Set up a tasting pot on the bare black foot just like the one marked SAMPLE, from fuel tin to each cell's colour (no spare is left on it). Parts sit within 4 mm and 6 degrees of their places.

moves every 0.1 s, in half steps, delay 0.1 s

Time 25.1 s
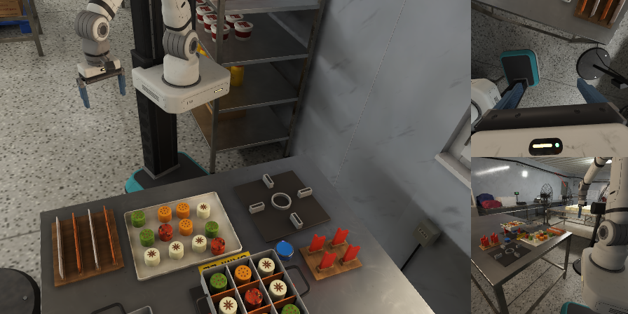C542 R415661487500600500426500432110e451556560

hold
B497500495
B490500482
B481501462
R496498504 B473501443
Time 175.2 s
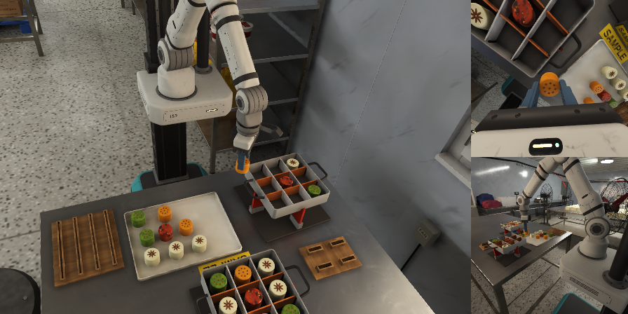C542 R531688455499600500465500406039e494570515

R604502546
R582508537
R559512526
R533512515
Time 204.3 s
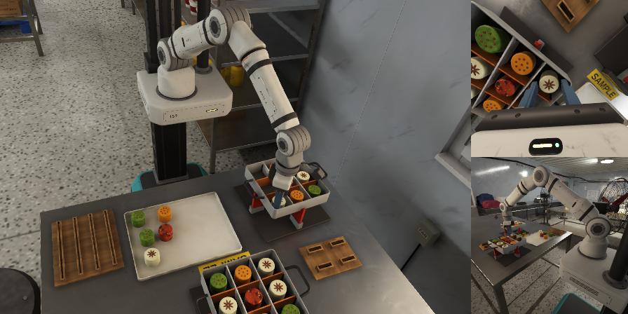C542 R552698427500600500464500407046e507594495

R423458465
R396478454502498500512
R386492449
R384498449
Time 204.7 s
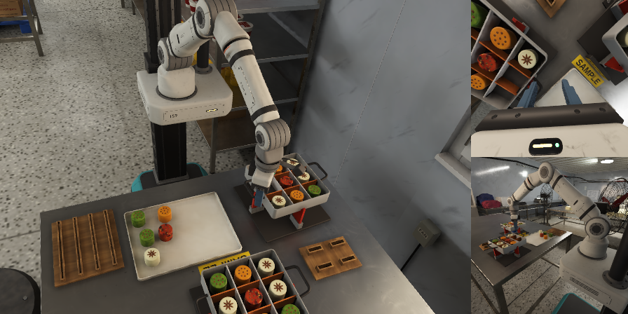C542 R531692418501600501465501406058e495589492

R384500449
R384500449498498502500
R382500449
R384502449
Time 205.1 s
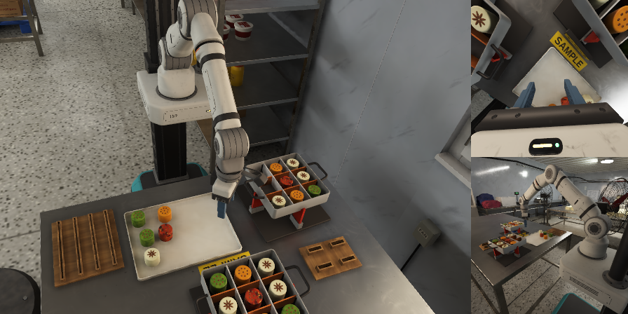C542 R506692408500600500466500406058e483590487

R384506449
R386514449500498500500
R388524451
R392538452
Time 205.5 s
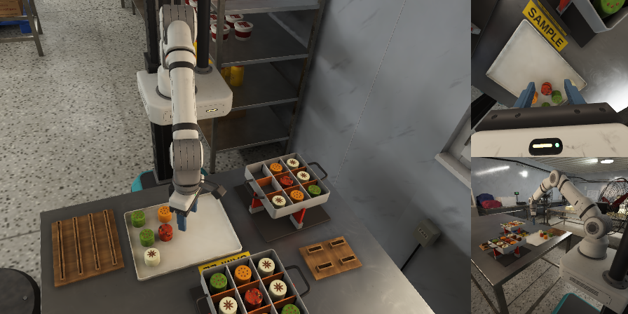C542 R481695397501600501467501406058e471596480

R404556458
R421570467
R449570478498498502500
R476560489
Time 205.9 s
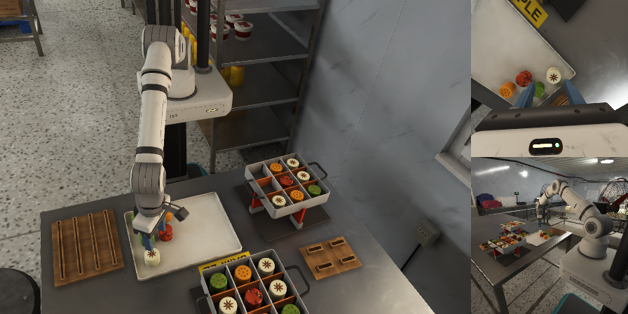C542 R463709390500600501468501405058e463607472

R492542496
R498526500
hold
hold
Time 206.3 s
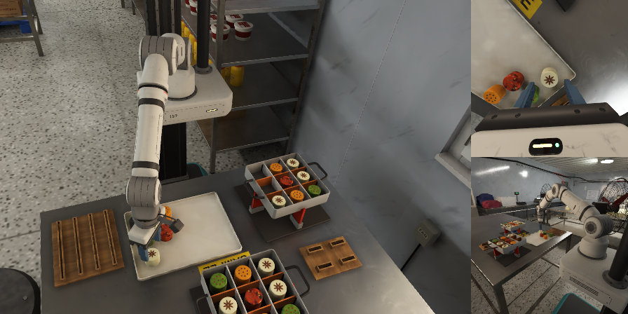C542 R462715390500600500468500405058e462611471

hold
R500500500
R500502500
R500508500
R500516500
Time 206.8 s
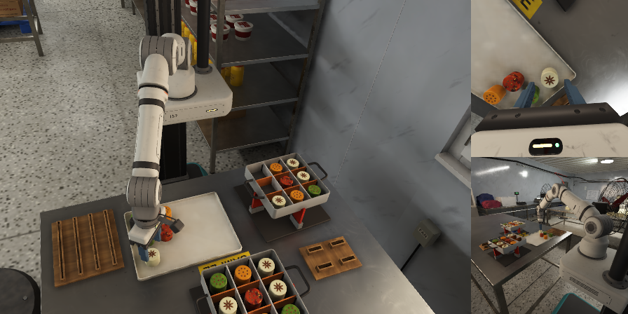C542 R462716390500600500468500405058e462611470

R502526500500500498500
R502532498
R500530498
R500522500
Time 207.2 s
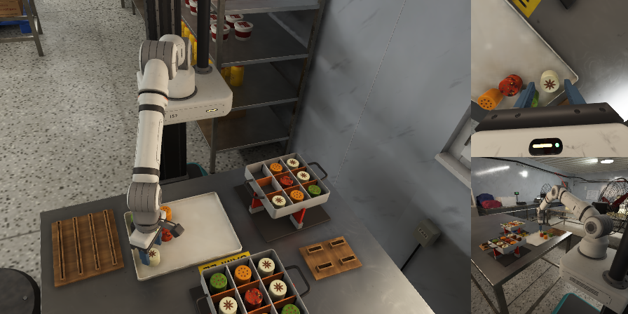C542 R463721389501600500468500405058e462615469

hold
R500502500
R500500500500500500460
R500500500500500500460
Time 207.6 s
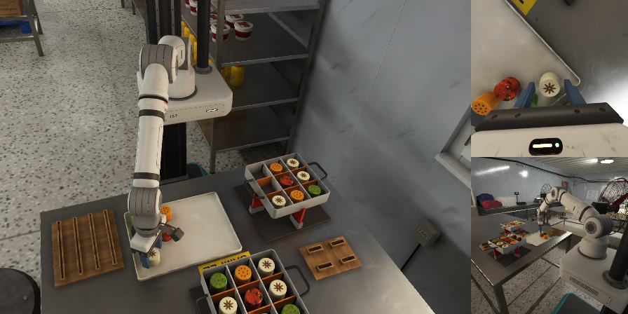C542 R463724389501600500468500405058e462616468

R500498500500500500460
R500498500500500500460
R500498500500500500460
hold
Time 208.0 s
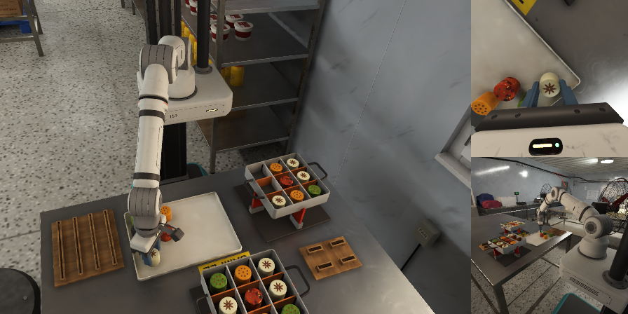C542 R463724389501600500468500405039e462616468

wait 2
R500484500
R500464502
R506434506
R514412511
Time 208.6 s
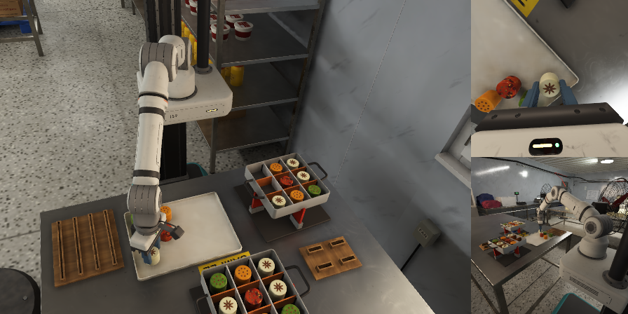C542 R463718389501600500468500405039e462611471

R535398523
R556398538
R576414551502502500500
R591434560
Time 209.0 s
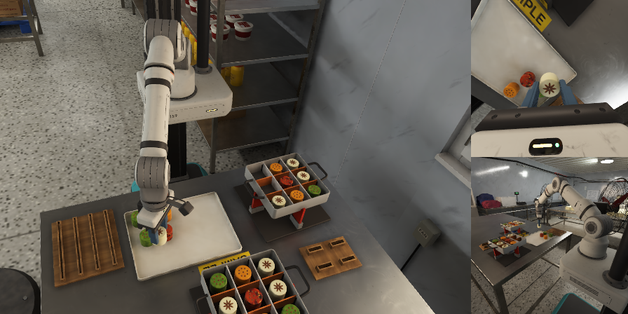C542 R472697395500600500468500405039e468595480

R601456566500502500500
R607472572
R609486574
R609494574502502500500
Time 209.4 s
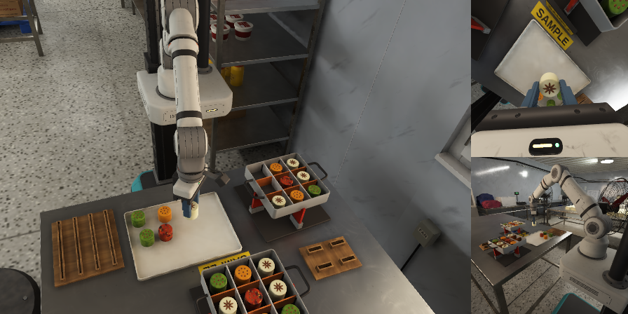C542 R494689409500600499467499406039e479584491

R609498572
R609498574
R609498574
R607498572500502498500
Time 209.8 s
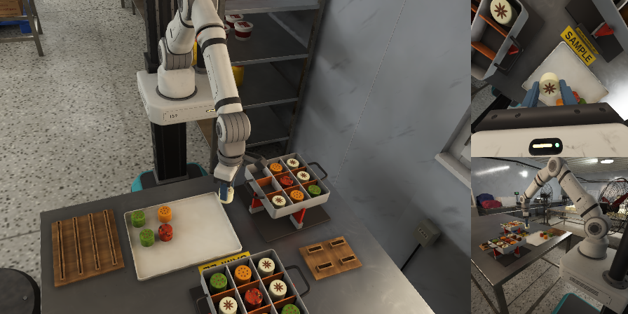C542 R518688425500600500466500406039e490580499

R603500570
R597502566
R578506551
R556510536
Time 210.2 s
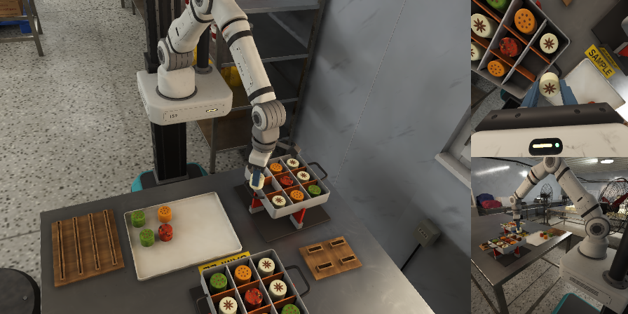C542 R540689439500600500465500406039e499579505

R531512521
R512510509
R504506502
R500502500
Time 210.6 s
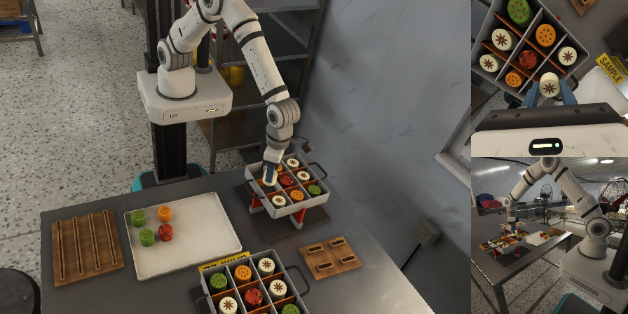C542 R546691443500600500465500406039e502580506

hold
hold
R498512500
R498528500
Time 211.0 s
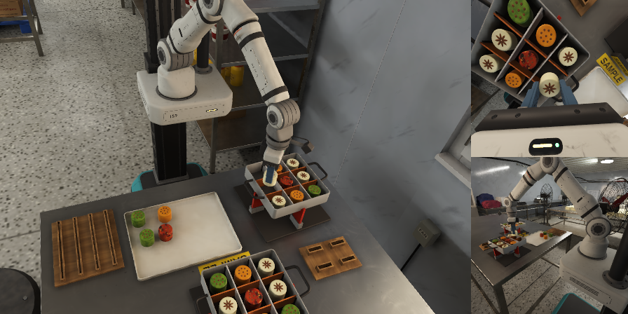C542 R546692443500600500465500406039e502581505

R500542500
R500546500
R500542500500502500500
R500536500
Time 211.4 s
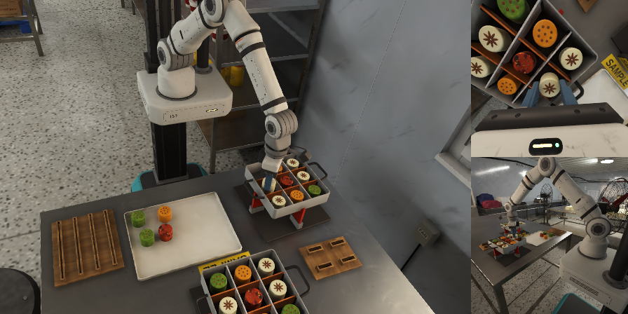C542 R546702443500600500464500407039e504585502

R500520500500500500500
R500506502500500500510
R500498502500500500507
hold
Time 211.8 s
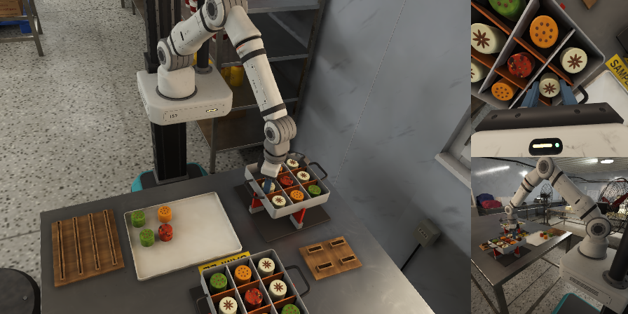C542 R546704443500600500464500407043e505586501

hold
hold
R498500500
hold
R500500500
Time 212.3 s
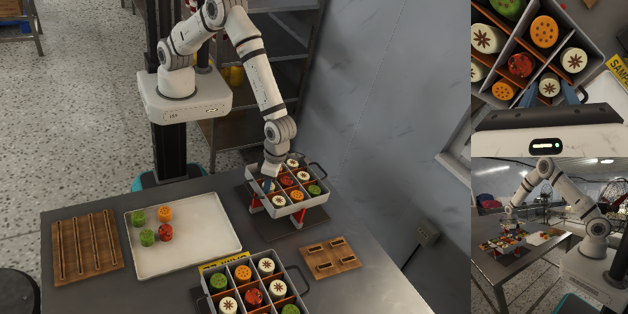C542 R546704443500600500464500407046e505586501

hold
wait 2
R500484500
R496468498
R480450491
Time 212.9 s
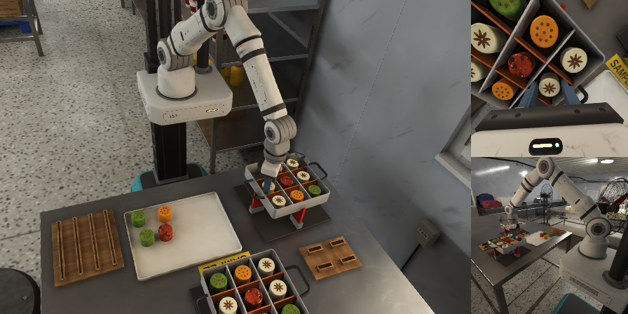C542 R546702443500600500464500407046e504584502

R455444482
R423456467500498500500
R396478456500498502512
R386492451
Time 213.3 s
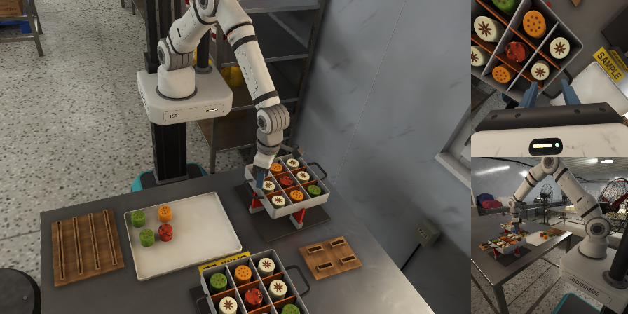C542 R534692438500600500465500406046e494579502

R384498451500500500500
R384500451500498500500
R384500449
R384500449
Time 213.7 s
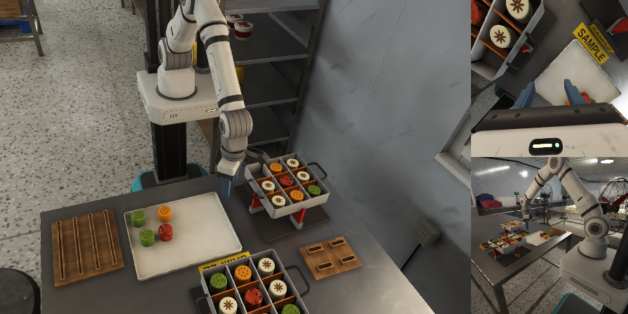C542 R508692427500600501466501406058e482579497

R384502451
R384506451498498500500
R386514451
R388526453
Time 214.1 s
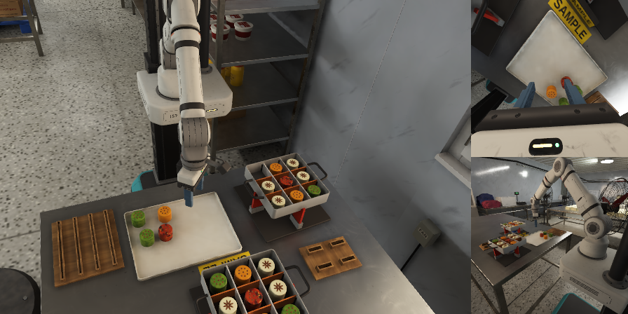C542 R483693417501600500467500406058e470582491

R392538454500500502500
R404556460500498502500
R423570467
R451570478
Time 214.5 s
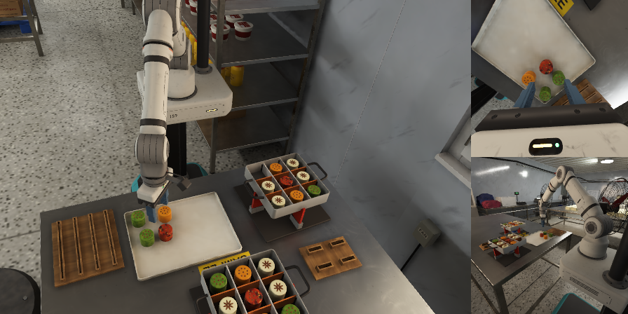C542 R461703408500600501468501405058e460592482

R476560489
R492542496
R498524500
R500510502
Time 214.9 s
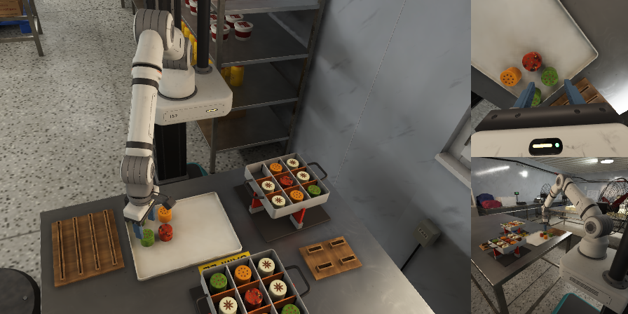C542 R456714406500600501468501405058e459598478

hold
hold
hold
R500508500
R502516498
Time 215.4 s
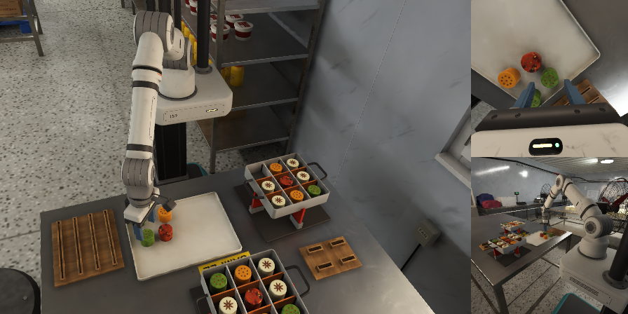C542 R456715406500600500468500405058e459598478

R502526498500498500500
R502532498
R500530500
R500522500
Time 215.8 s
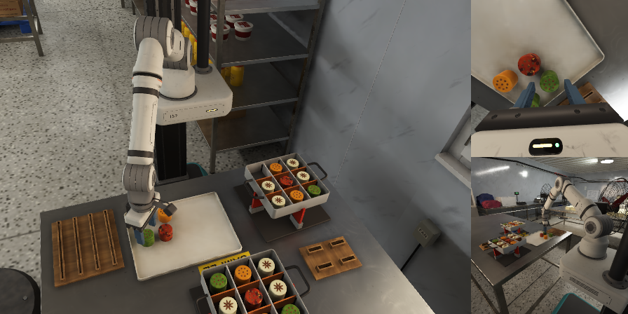C542 R456722406500600501469500405058e459602475

hold
R500502500
R500500500500500500460
R500500500500500500460
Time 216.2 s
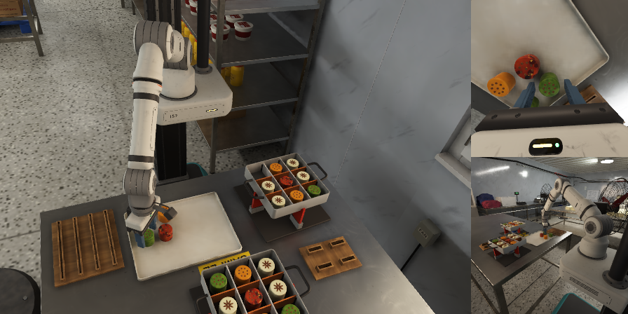C542 R456724406500600500469500405058e459603475

R500500502500500500460
R500500502500500500460
R500498500500500500460
R500498500500500500490
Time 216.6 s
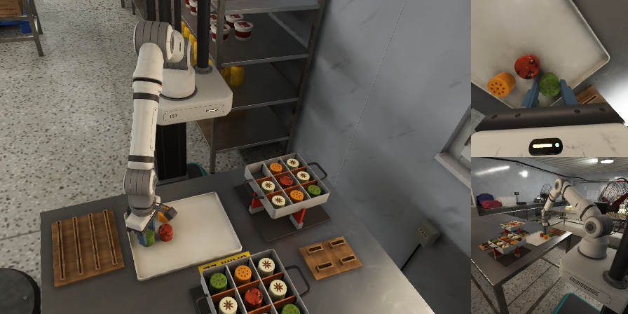C542 R456724406500600500469500405039e459603475

R500498500500500500490
R500500500500500500490
hold
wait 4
R500482500
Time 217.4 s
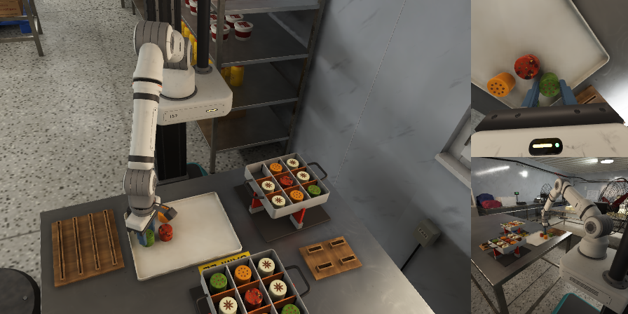C542 R456724406500600500469500405039e459603475

R500462502
R504436506
R514414509500502500500
R535398521
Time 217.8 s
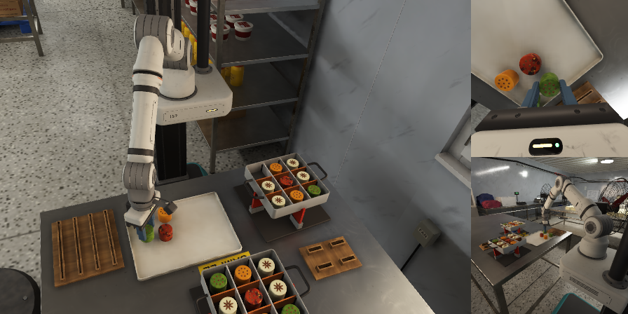C542 R457714406500600500468500405039e460595480

R556396536
R576414551
R591434560500502500500
R601456566
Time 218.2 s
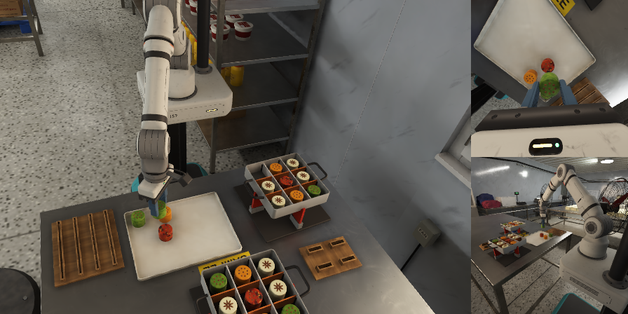C542 R470694414500600500468500405039e467580493

R607472568
R609486570502502498500
R609494572
R609498574
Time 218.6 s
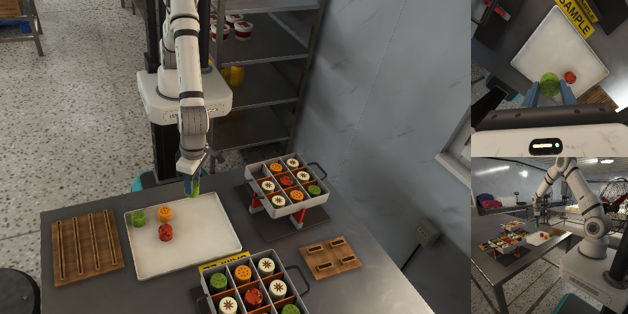C542 R494688429500600500466500406039e477573503

R609500572
R609500572502502500500
R609500572
R607500570500502498500
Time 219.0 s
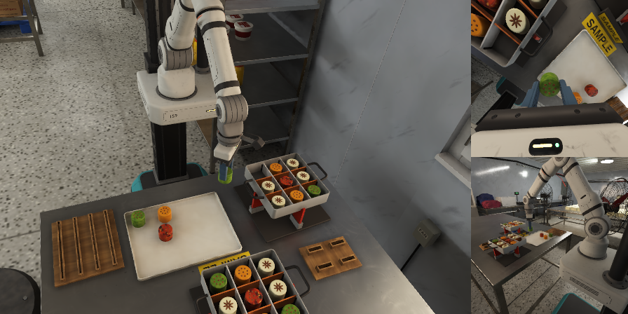C542 R517688444499600500465500406039e488571510

R599502564
R576508551
R554512536
R531512519
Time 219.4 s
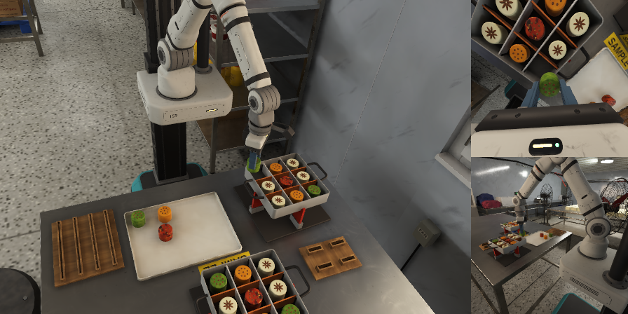C542 R537689456500600500465500406039e496571515

R514510507
R504506502
hold
hold
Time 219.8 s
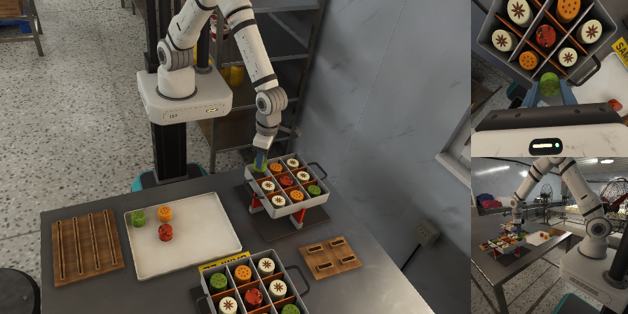C542 R540691458500600500465500406039e497572515

R498508500
R498518500
R498528500
R500534500
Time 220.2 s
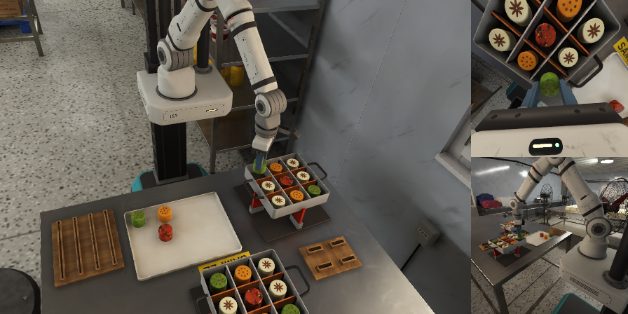C542 R539695458500600500465500406039e498573513

R500538500
R500536502
R500532500
R500524500
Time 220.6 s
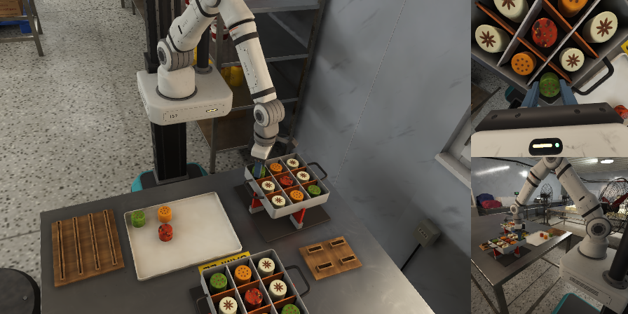C542 R539703458500600500465500406039e501577510

R500514500
R500502502500500500510
R498502502500500500507
hold
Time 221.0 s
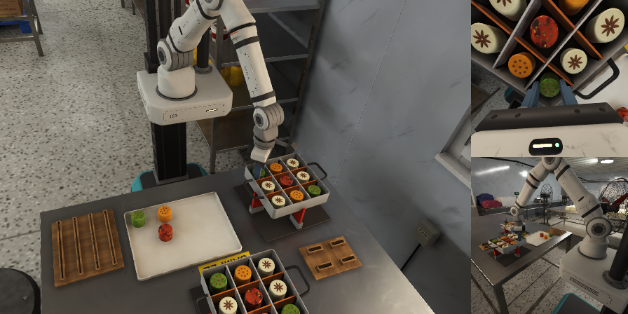C542 R539704458500600500465500406039e501577509

hold
hold
R500498500
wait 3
R500486500
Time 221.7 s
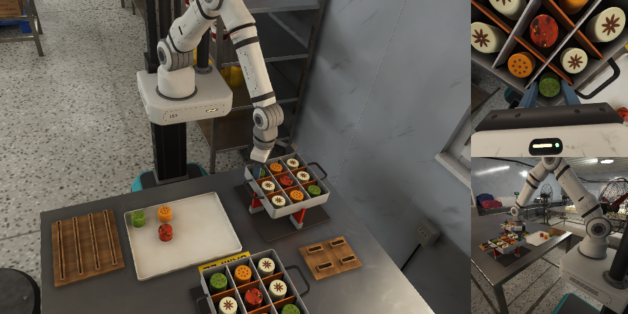C542 R539704458500600500465500406046e501578509

R500470500
R500446500
R500428502
R494408508
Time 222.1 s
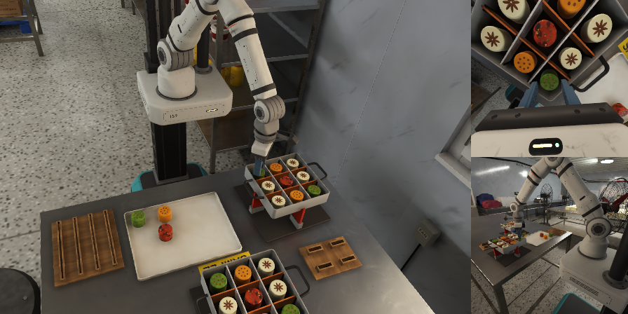C542 R539694458500600500465500406046e498573514

R487396517500500500534
R471400535
R454416558
R441440576
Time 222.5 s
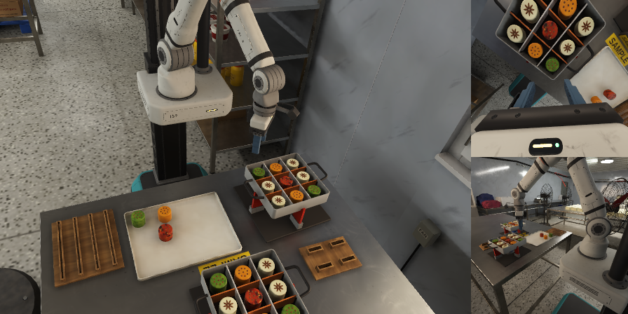C542 R534673465501600500465500406067e487562528

R433462585
R430476589
R430482589
R437484581
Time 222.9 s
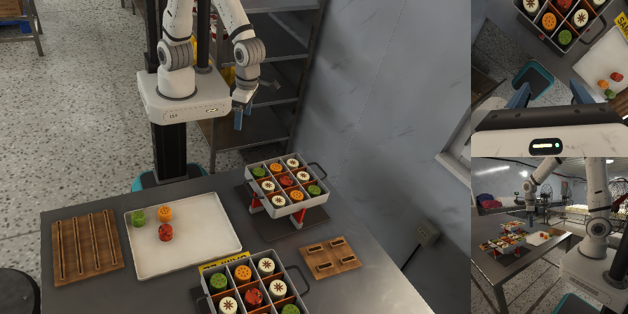C542 R519666484501600499465500406080e473554546

R449488566
R464492548
R477496531
R489498514
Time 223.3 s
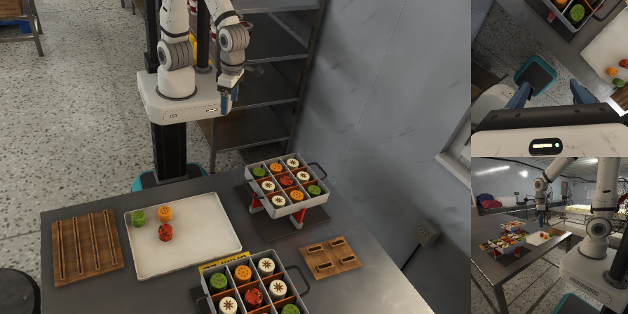C542 R511664496501600500465500406080e465553557

hold
hold
hold
R512498490500500500460
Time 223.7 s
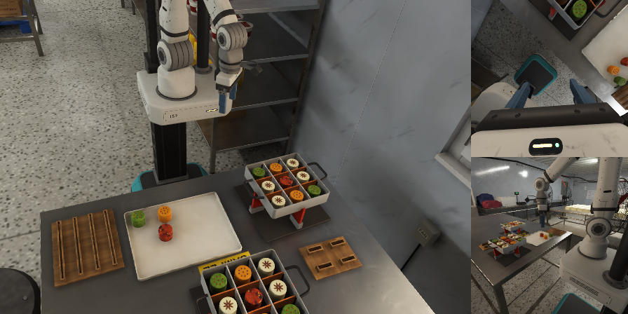C542 R510664496500600500465500406080e464553557

R523498477500500500460
R542498456500500500460
R558498440500500500460
R573498425500500500460
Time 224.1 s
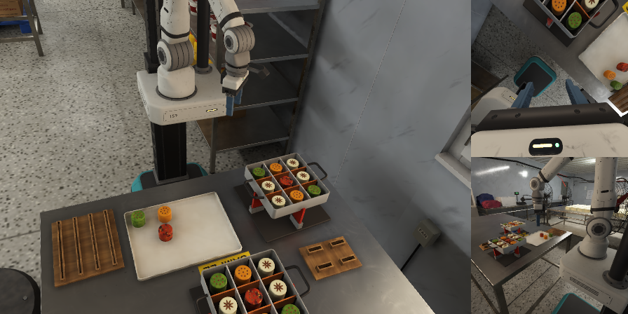C542 R519664487500600500465500406055e471554549

R583496415500500500460
R586496410500502500460
R586496408500502500463
R586498408
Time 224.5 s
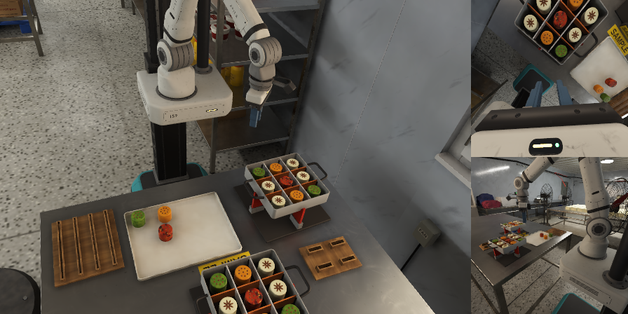C542 R537663468499600501464500407019e486560532

R586500410
R586510410
R584524412
R577548419
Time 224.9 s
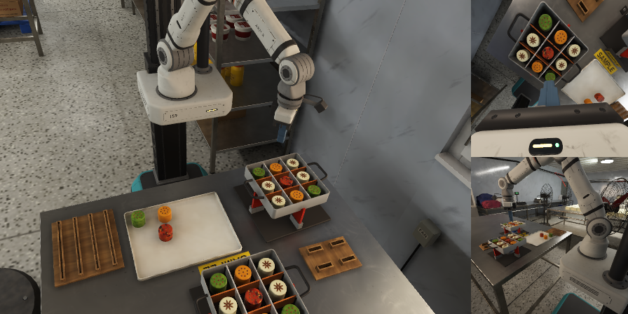C542 R555665448499600501464501407000e500573515

R569568427
R554586446
R536596462
R519586479
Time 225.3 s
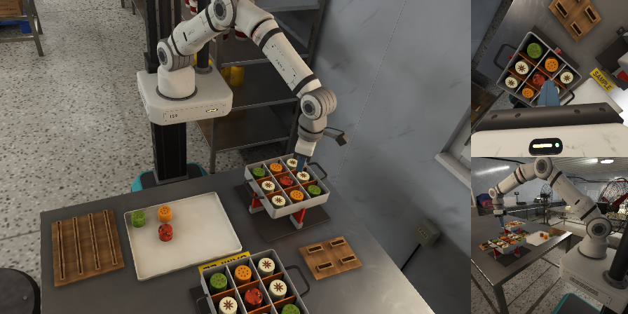C542 R567683436499600501464501407000e512590502

R510568490
R504544498
R500526500
R498512500
